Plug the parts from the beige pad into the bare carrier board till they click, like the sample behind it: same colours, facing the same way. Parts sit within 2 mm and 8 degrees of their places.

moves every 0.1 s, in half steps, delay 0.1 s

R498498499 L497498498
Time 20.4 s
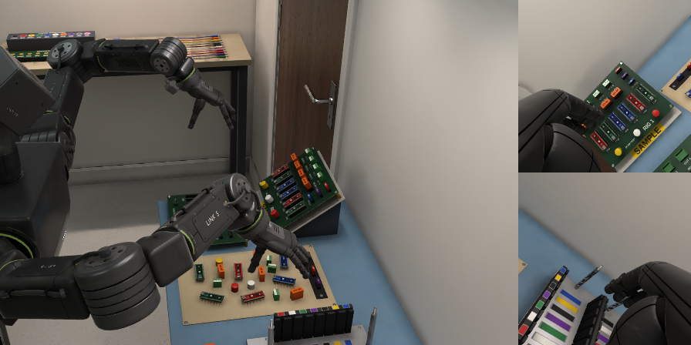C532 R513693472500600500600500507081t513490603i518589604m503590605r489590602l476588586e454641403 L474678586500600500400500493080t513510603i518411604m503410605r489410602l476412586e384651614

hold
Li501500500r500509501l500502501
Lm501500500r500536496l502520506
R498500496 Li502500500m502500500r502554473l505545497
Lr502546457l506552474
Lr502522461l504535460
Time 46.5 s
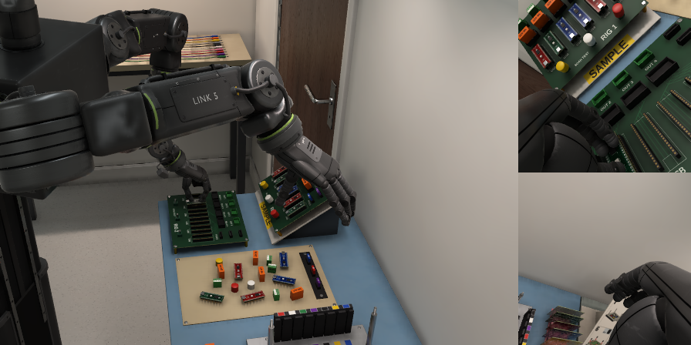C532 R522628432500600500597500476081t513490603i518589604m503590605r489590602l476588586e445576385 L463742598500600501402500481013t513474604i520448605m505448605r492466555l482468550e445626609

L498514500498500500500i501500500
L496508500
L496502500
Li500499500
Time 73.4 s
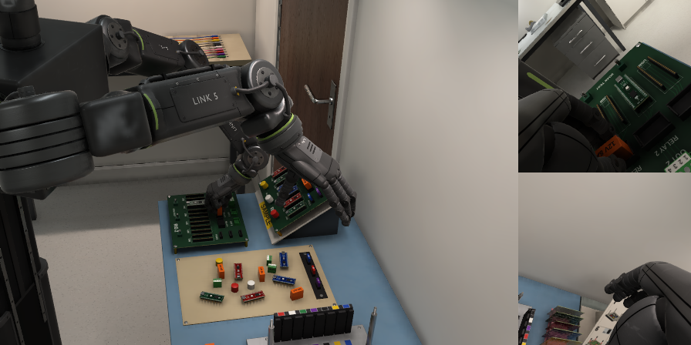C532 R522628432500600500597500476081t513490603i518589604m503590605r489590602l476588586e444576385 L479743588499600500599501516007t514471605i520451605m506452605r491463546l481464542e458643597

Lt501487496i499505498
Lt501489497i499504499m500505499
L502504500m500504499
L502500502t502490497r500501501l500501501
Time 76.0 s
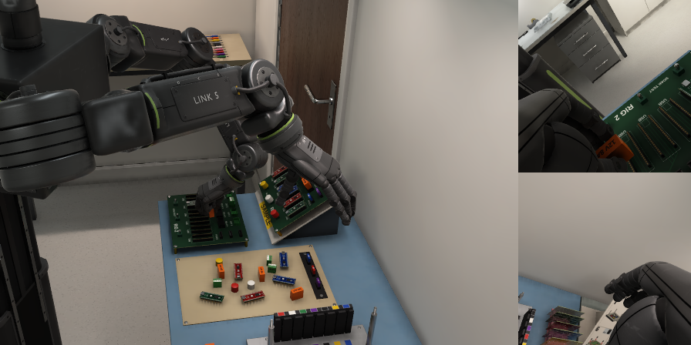C532 R522628432500600500597500476081t513490603i518589604m503590605r489590602l476588586e444576385 L473731567498599511599500515008t516472605i520450606m506452605r491464549l482465544e460636598

L460532360502500500500
L468558388
L474580420t500491498m500504499
L484584455
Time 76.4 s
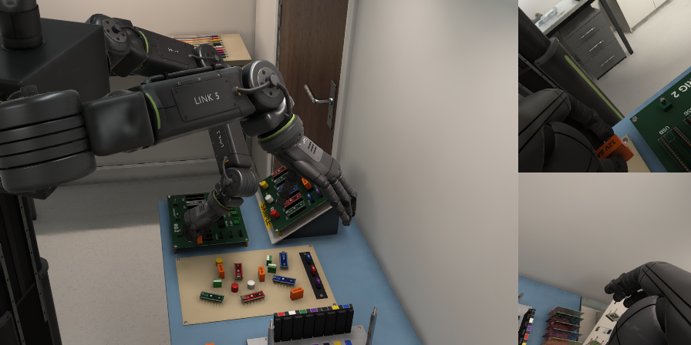C532 R522628432500600500597500476081t513490603i518589604m503590605r489590602l476588586e444576385 L467737543498599513599500515008t516472605i520450606m506452605r491464549l482465544e469647586

L491572477500500500500
L494546492
L498524498
hold
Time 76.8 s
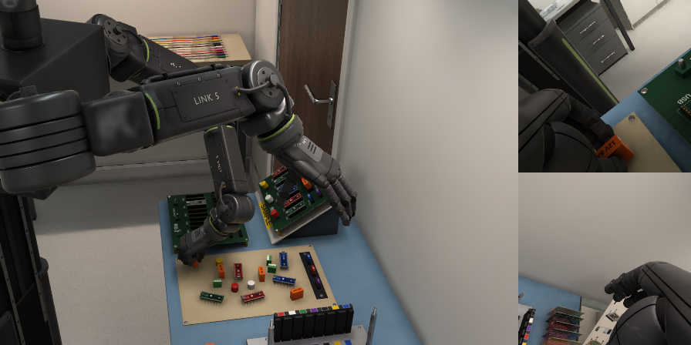C532 R522628432500600500597500476081t513490603i518589604m503590605r489590602l476588586e444576385 L466748539498599513599500515008t515472605i520450606m506452606r491464549l482465544e469653580

L498502500
hold
hold
hold
hold
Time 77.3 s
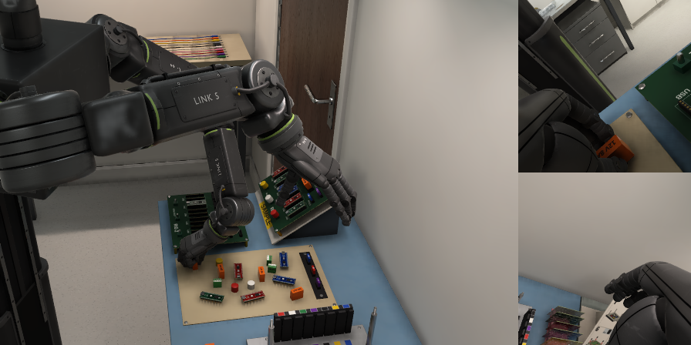C532 R522628432500600500597500476081t513490603i518589604m503590605r489590602l476588586e444576385 L466749539498599513599500515008t515472605i520450606m506452606r491464549l482465544e469653580

hold
hold
L498500502498500500500
L498502502
L498504502
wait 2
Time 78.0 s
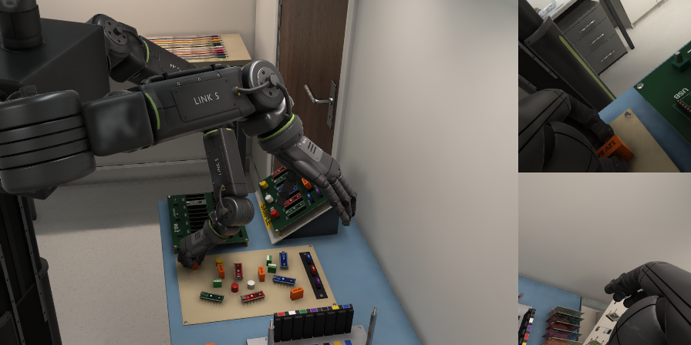C532 R522628432500600500597500476081t513490603i518589604m503590605r489590602l476588586e444576385 L466750539498599512599500515008t515472605i520450606m506452606r491464549l482465544e469653580

hold
Lt500496499i500502499m500502499
Lt500499500i500499500m500501500
Lt500501500m500499500
Lt500501500i500498500m500498500
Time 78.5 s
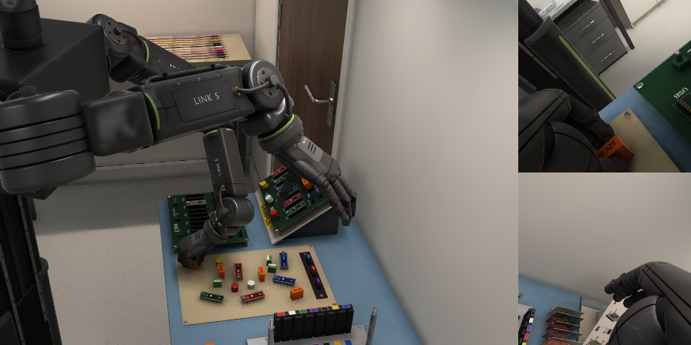C532 R522628432500600500597500476081t513490603i518589604m503590605r489590602l476588586e444576385 L466750539498599512599500515010t516473606i520450606m506452606r491464549l482465544e469653580

Lt500502500i500498500m500497500
Lt500503500i500497500m500497500
Lt499506499i500494500m500493500r500501502l500501502
Lt498504499i500496500r500502503l500501503
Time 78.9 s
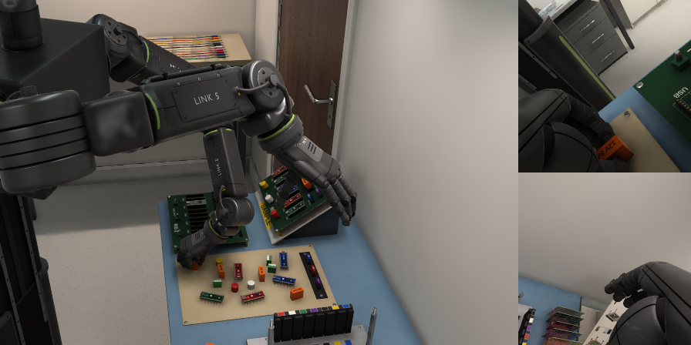C532 R522628432500600500597500476081t513490603i518589604m503590605r489590602l476588586e444576385 L466750539498599512599500515015t515476606i520447606m506448606r491464549l482465544e469653580

Lt498502499m499496499r500501502
Lr500500502l500500502
Lt499499500r500500502
Ll500500501
Lr500500502l500500501
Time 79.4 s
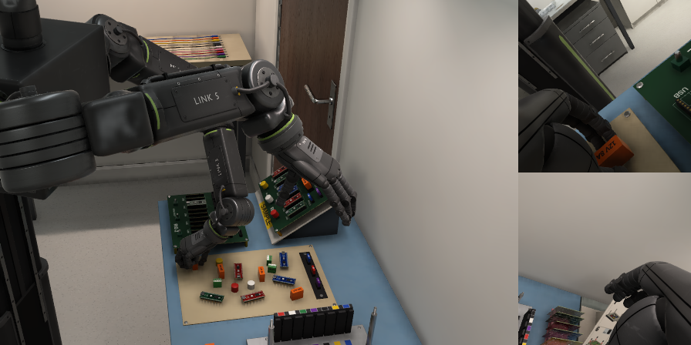C532 R522628432500600500597500476081t513490603i518589604m503590605r489590602l476588586e444576385 L466750539498599512599500515022t513478605i520444606m505444605r492466553l482466548e469653580

Lr500500502l500500501
Ll500500501
hold
L498498500496498498500t499497500i500504500m500502501r500500501l501501501
L498494502486488497500t499494500i500507500m500504501l501501501
L498488506476476495500m500505500
L498488506478476495500t500494500i500507500m500506500
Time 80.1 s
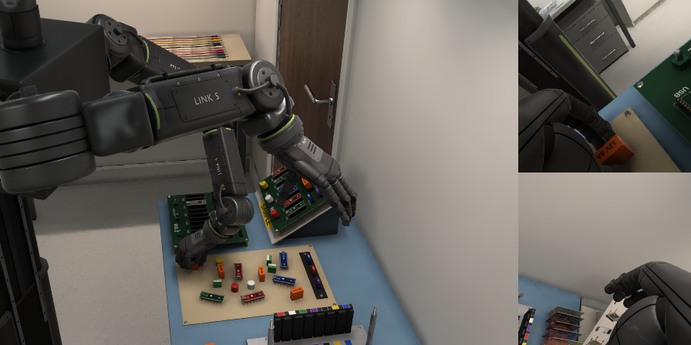C532 R522628432500600500597500476081t513490603i518589604m503590605r489590602l476588586e444576385 L466749539498600508598500518015t512475605i520448606m505446606r492466555l482467550e467652583

Lt500494500i500507500m500506500
Lt500499499i500503499m500506499
Lt501494498i499504498m500502498
Lt501491497i499504498m500502498r500500498l500500498
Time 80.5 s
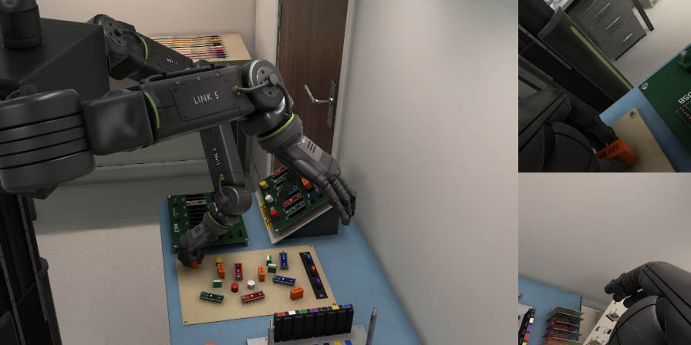C532 R522628432500600500597500476081t513490603i518589604m503590605r489590602l476588586e444576385 L466748540500600500596500527010t512474605i520452606m505451606r492466555l482467550e465650586

hold
Lr500500497
Ll501500498
L498488500
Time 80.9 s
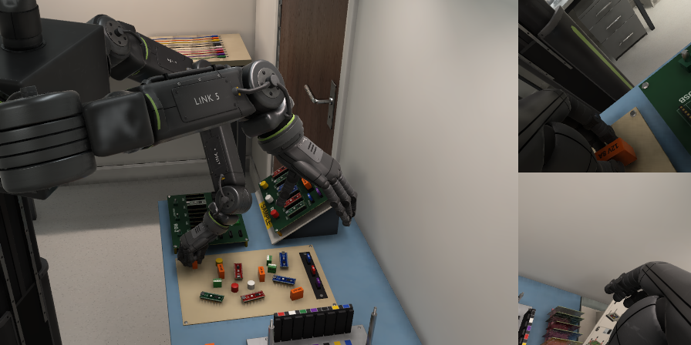C532 R522628432500600500597500476081t513490603i518589604m503590605r489590602l476588586e444576385 L466748540500600500596500527009t512472605i520452606m505450605r492466553l482467548e465650586

L498466500r500500498l500500498
L501442510
L506420528500502500500
L515416559500504500500
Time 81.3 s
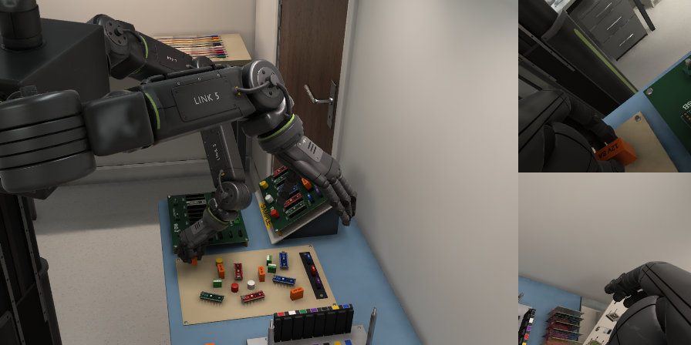C532 R522628432500600500597500476081t513490603i518589604m503590605r489590602l476588586e444576385 L466743540500600500596500527009t512472605i520452606m505450605r492466551l482467546e464645590

L523428591500506500500r500499499l500499499
L530450620500506500500
L533472634500506500500
L536488640500506500500
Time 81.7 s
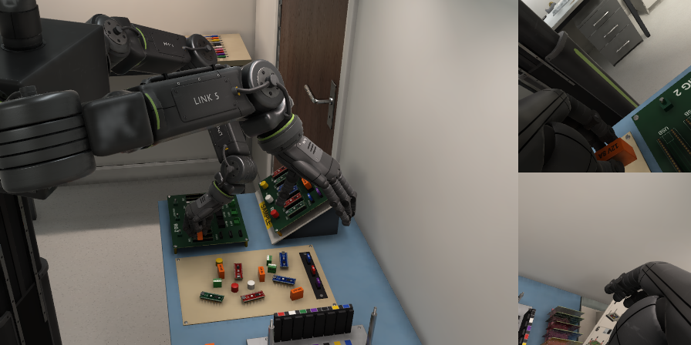C532 R522628432500600500597500476081t513490603i518589604m503590605r489590602l476588586e444576385 L470732555500600500597500524009t512472605i520452606m505450605r492465550l482466545e460635599

L536496642500508500500
L535506636
L529518624502506500500
L523532595
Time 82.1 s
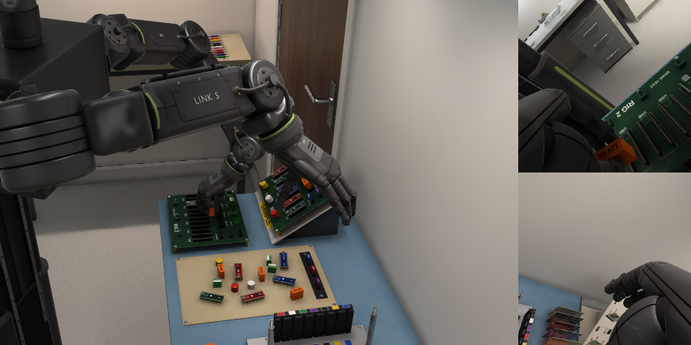C532 R522628432500600500597500476081t513490603i518589604m503590605r489590602l476588586e444576385 L476732577500600499598500521009t512472605i520452606m505450605r492465550l482466545e458632602

L513544559
L505542526
L500528508
hold
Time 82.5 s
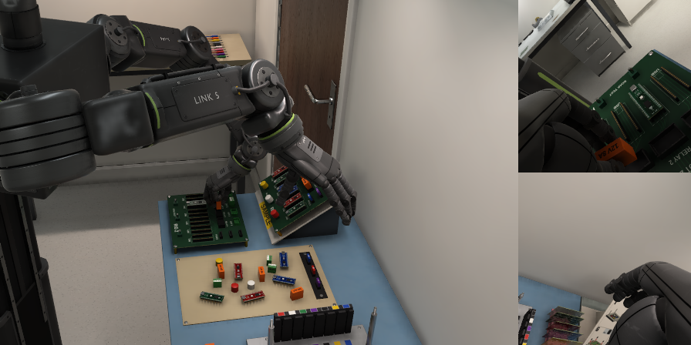C532 R522628432500600500597500476081t513490603i518589604m503590605r489590602l476588586e444576385 L479738587500600499598501519009t512472605i520452606m505450605r492465550l482466545e459637599

L498504500
hold
hold
L500500494510490503500
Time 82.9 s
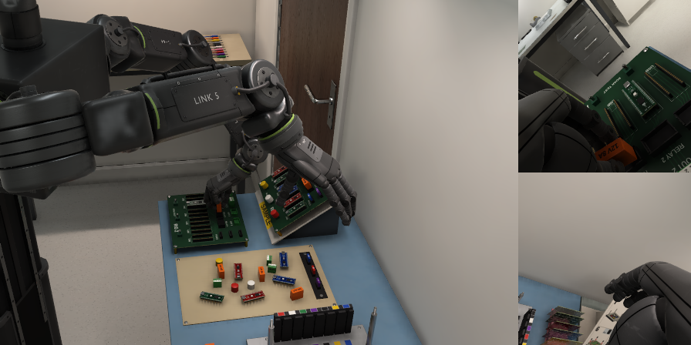C532 R522628432500600500597500476081t513490603i518589604m503590605r489590602l476588586e444576385 L479739588500600500598500519009t512472605i520452606m505450605r492465550l482466545e459637599

L502502492518480503500
L500506492518480503500
L500510494
hold
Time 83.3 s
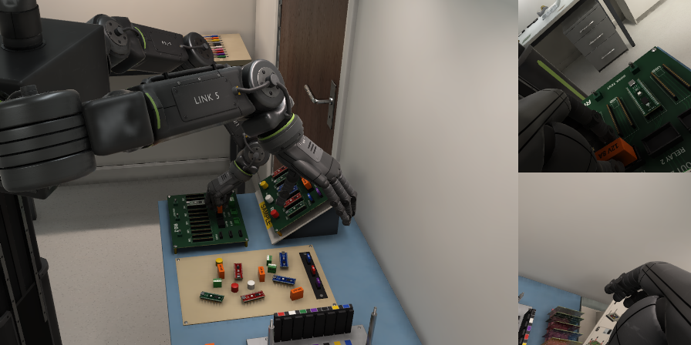C532 R522628432500600500597500476081t513490603i518589604m503590605r489590602l476588586e444576385 L479741587498600508596500528009t512472605i520452606m505450605r492465550l482466545e460639597

hold
hold
hold
L498500500t502490497i499506498m500503499
L498502500t503482494i498510496m499507497
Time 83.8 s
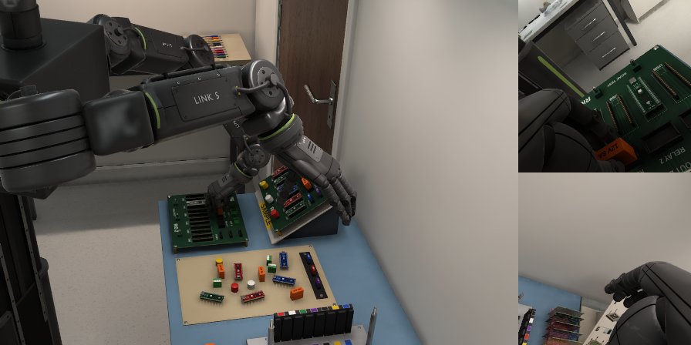C532 R522628432500600500597500476081t513490603i518589604m503590605r489590602l476588586e444576385 L479741587498600509596500529009t512472605i520452606m505450605r492465550l482466545e460639597

L498506500t504474489i497514494m499511495r500499499l500499499
L498510498r500499498
L498514498t504474489i497514494m500512495e511510487
L498518498t504475489i497515494m500512494r500499498l500499499
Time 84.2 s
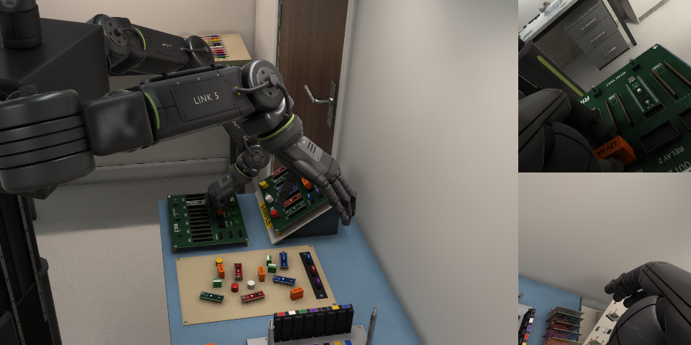C532 R522628432500600500597500476081t513490603i518589604m503590605r489590602l476588586e444576385 L479742587498600509596500529007t513470604i520451606m505450605r492464549l482465544e461640596

L498522500
L500526500
hold
L498524500
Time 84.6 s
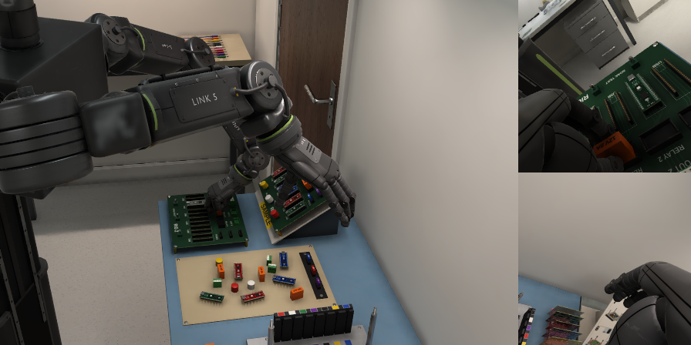C532 R522628431500600500597500476081t513490603i518589604m503590605r489590602l476588586e445576385 L479743587498600509596499529007t514469604i521450606m507449605r492464547l481465543e462640595

hold
hold
hold
L498522502t503470484i495519491m497516492
L498524502t504469483i495520491m497517492
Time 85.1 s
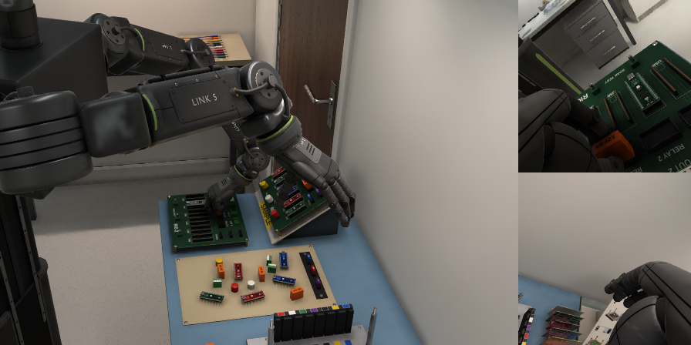C532 R522628431500600500597500476081t513490603i518589604m503590605r489590602l476588586e445576385 L479743587498600509596499529007t513469604i521451606m507449605r492464547l481465543e462641595

L498528502t504468483
L502528500
L502530500
L502532500
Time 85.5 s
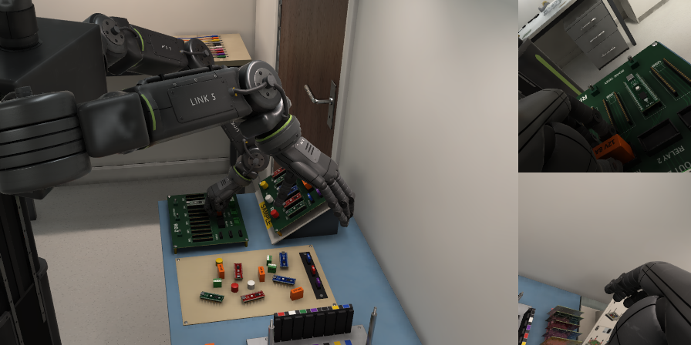C532 R521628431500600500597500476081t513490603i518589604m503590605r489590602l476588586e445576385 L479744587498600509596500529007t512471604i521453606m501449604r492464547l481465543e462641595

hold
hold
hold
L502526500
L500520500
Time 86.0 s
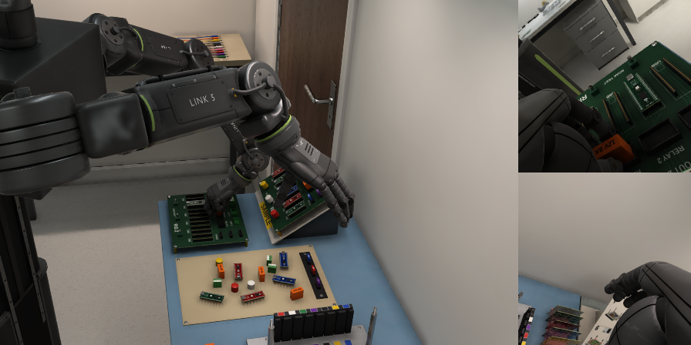C532 R521628431500600500597500476081t513490603i518589604m503590605r489590602l476588586e445576385 L479744587498600509596499528007t512471604i521453606m501449604r492464547l481465543e462641595

L500514500
L498508500
L498502500
L498500500
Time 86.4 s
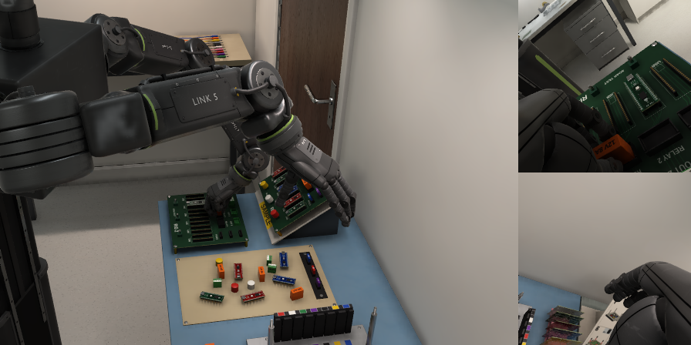C532 R522628432500600500597500476081t513490603i518589604m503590605r489590602l476588586e445576385 L479743587498600509596500528007t512471604i521453606m501450604r492464547l481465543e462641595

L498500498
hold
hold
hold
Lt505469484i495516492m504515493l500500499
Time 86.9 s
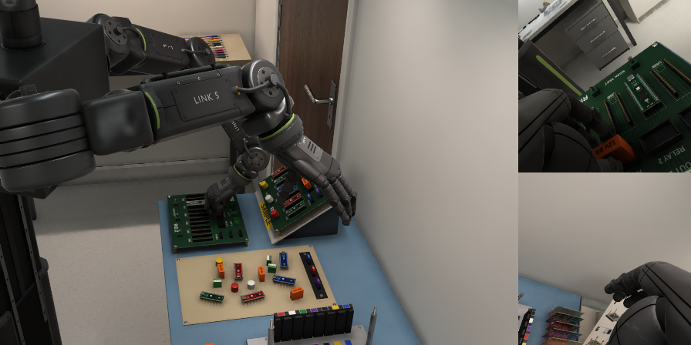C532 R522628432500600500597500476081t513490603i518589604m503590605r489590602l476588586e444576385 L479743587498600508596500529007t512471604i521453606m500450605r492464547l481465543e461640596

L498500498t504476490i496513495m504511495
L498500500500500500500t502480492i496510496m503509496
Lt501484494i496508497m500507497
Lt501486495i498508497m500506497
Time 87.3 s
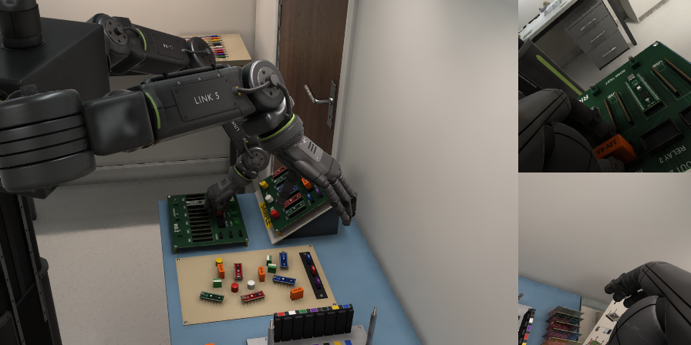C532 R522628432500600500597500476081t513490603i518589604m503590605r489590602l476588586e444576385 L479743587498600508596500529008t512471604i520452606m505450605r492464547l481465542e461640596

Lt502488496i499507497m500505498
Lt502489497i499506498
Lt502490497i498505498
Lt501495498i499503499m500502499
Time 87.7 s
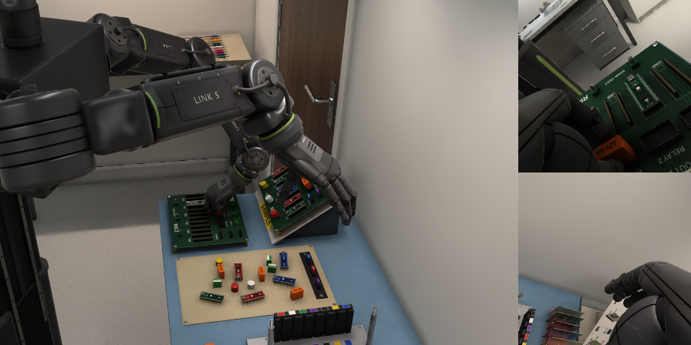C532 R522628432500600500597500476081t513490603i518589604m503590605r489590602l476588586e444576385 L479743587497600508596500529008t512472605i521452606m505450605r492464547l481465542e461640596

Lt500499500i501500500m501500500
Lt500501500i501499500m500499500
Lt500501500i500498500m500498500
Lt500501500i499498500m499497500
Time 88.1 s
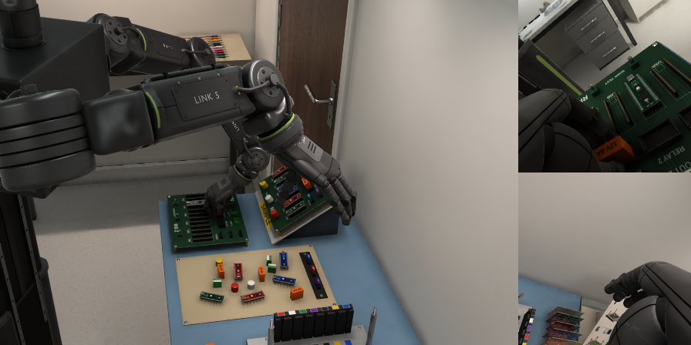C532 R522628432500600500597500476081t513490603i518589604m503590605r489590602l476588586e444576385 L479743587498600508596500529012t512474605i521451606m505449605r492464547l481465542e461640596

Lt500502500i500497500m500497500
Lt500504500i500493500m500496501r500502502l500501503
Lt501503500i500495500r500501503l500501502
Li499496500r500502505l501502505
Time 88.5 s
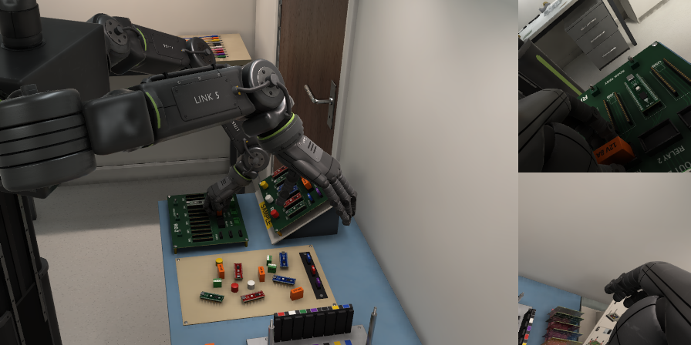C532 R522628432500600500597500476081t513490603i518589604m503590605r489590602l476588586e444576385 L479743587498600508596500529019t512477605i521445606m505445605r492465549l481465544e461640596

Lt501500500r500500504l501502503
Lr500500502l501501504
Lr500500502l500500503
L498496500498502500500i500501500l500500501
L498492500494506498500l500500501
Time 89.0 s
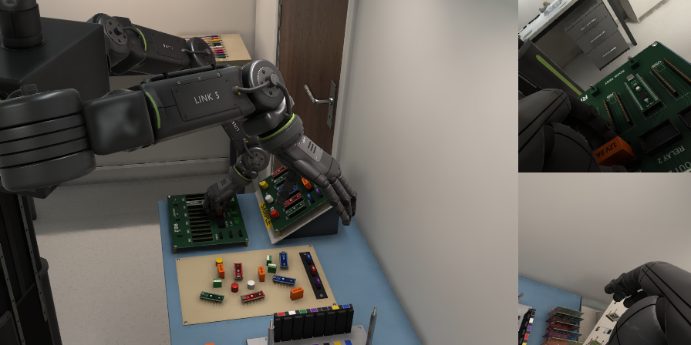C532 R522628432500600500597500476081t513490603i518589604m503590605r489590602l476588586e444576385 L479743587498600508596500529020t513477605i520444606m505444606r492465553l482467549e461640596

L498490502490510497500r500500502
L498488504488514497500
L498488504488514497500l500500501
L498490502492512498500r500501501
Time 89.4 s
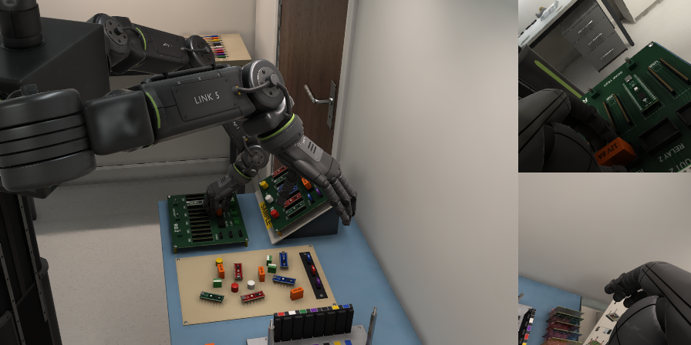C532 R522628432500600500597500476081t513490603i518589604m503590605r489590602l476588586e444576385 L479742587499600503597500523020t513477605i520445606m505444606r492466555l482467549e460639597

L498492500494508498500
hold
hold
hold
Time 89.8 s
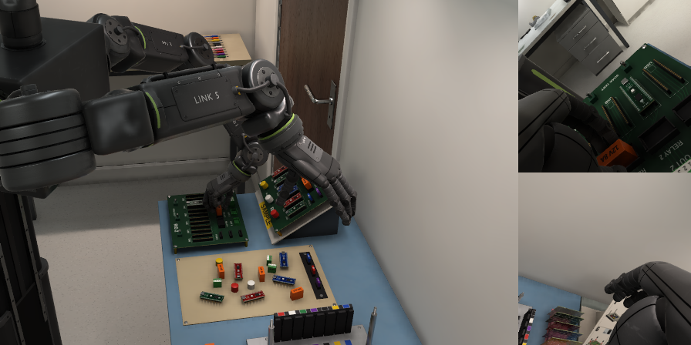C532 R522628432500600500597500476081t513490603i518589604m503590605r489590602l476588586e444576385 L479741587500600500598500519020t513477605i520445606m505444606r492466556l482467550e460638598

hold
Lt500494500i500507500m500506500
hold
Lt500494500i500507500m500506500
L498498500t500494499i500508499m500506499
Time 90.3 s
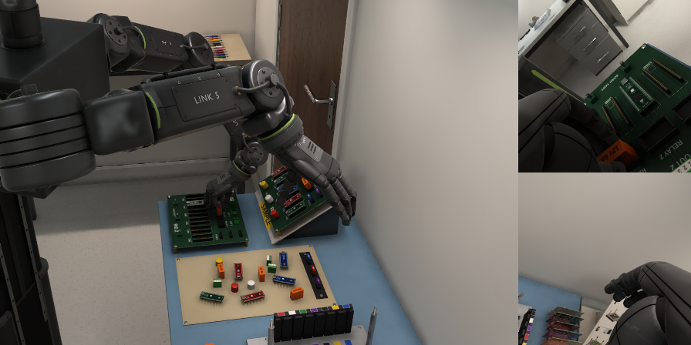C532 R522628432500600500597500476081t513490603i518589604m503590605r489590602l476588586e444576385 L479741587500600500598500519011t513473605i520450606m505449606r492466556l482467550e460638598

Lt500498499i500503499m500502499
Lt501489496i498507497m500505497r500500499l501500499
Lt502479491i497510495m500508495r500500497l501500498
Lt503473488i497513494m500511494
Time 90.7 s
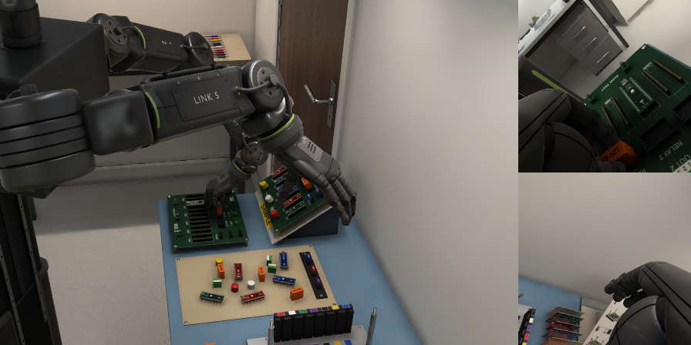C532 R522628432500600500597500476081t513490603i518589604m503590605r489590602l476588586e444576385 L479741587500600500598500519008t513472604i520452606m505451605r492466555l482467549e460638598

Li497514494l501500498
Lt503476490m499511495r500500498l500500498
Lr500500498
Lr500500498l500500498
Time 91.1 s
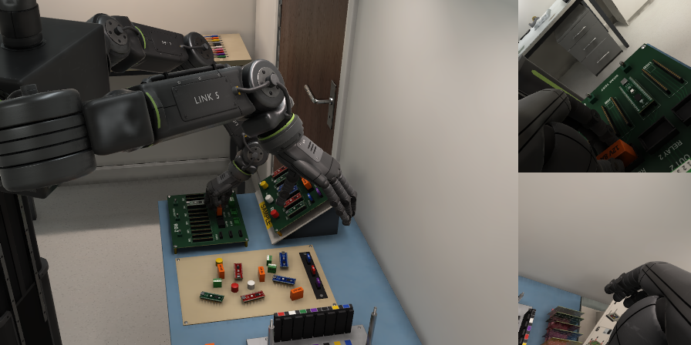C532 R522628432500600500597500476081t513490603i518589604m503590605r489590602l476588586e444576385 L479741587500600500598500519007t513471604i520452606m506451605r492467552l482467547e460638598

hold
L498500498r500500498l500499498
L498504498
L498508498
L498512500r499499498l500499498
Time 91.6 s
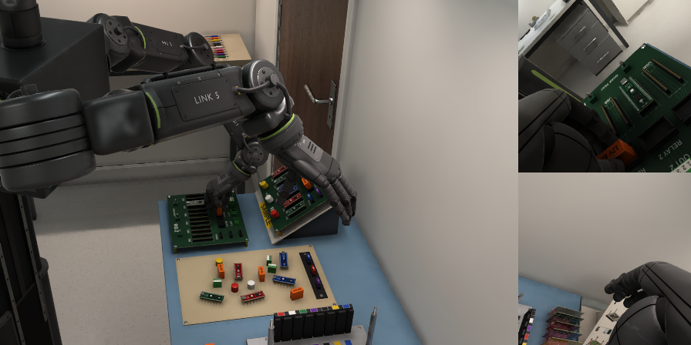C532 R522628432500600500597500476081t513490603i518589604m503590605r489590602l476588586e444576385 L479741587500600500598500519007t513471604i520452606m506451605r492467550l482466545e460638597

L498516500
L498520500
L498524500
L498524500r500499499
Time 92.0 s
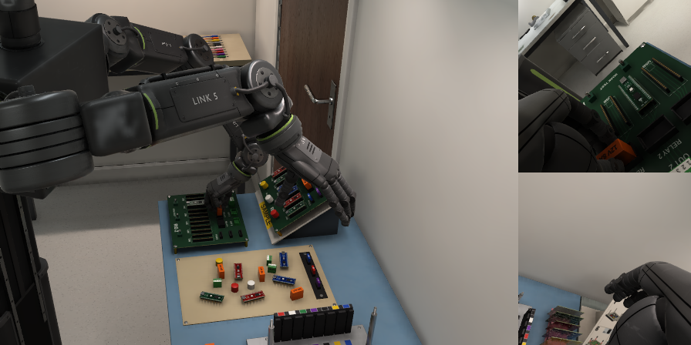C532 R522628431500600500597500476081t513490603i518589604m503590605r489590602l476588586e445576385 L479742587500600500598500519007t513471604i520452605m506451604r491466548l482465543e460639597

hold
L498516500
hold
hold
L498508500t502481493i499511496m499508497r500499499
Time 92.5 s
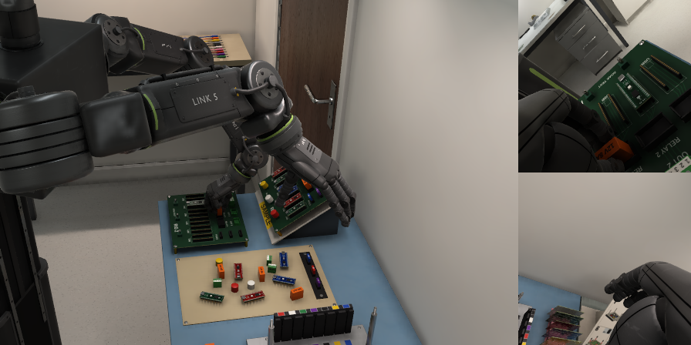C532 R522628431500600500597500476081t513490603i518589604m503590605r489590602l476588586e445576385 L479743587500600500598500519007t513471604i519452605m506452604r492465547l482465543e461640596

L498502500t501485495i499508497m499506498
L498502500t501488496i499507498m499504499
L498500502t501491497i498506498m499503499
L498496500t501492498i499505499
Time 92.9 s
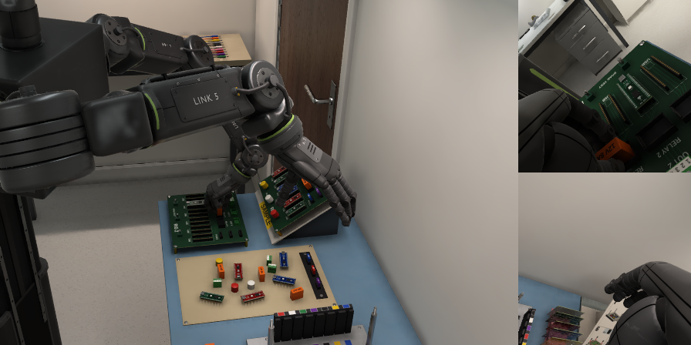C532 R522628432500600500597500476081t513490603i518589604m503590605r489590602l476588586e445576385 L479743587500600500598500519008t513472604i520451606m505451605r492464547l482465543e460639597

L498492500t500493498m500503499r500500501l500500501
L498492500t500494499i499504499m500502500r500500502
Lt500494499r500501503l500501502
Lt500495499
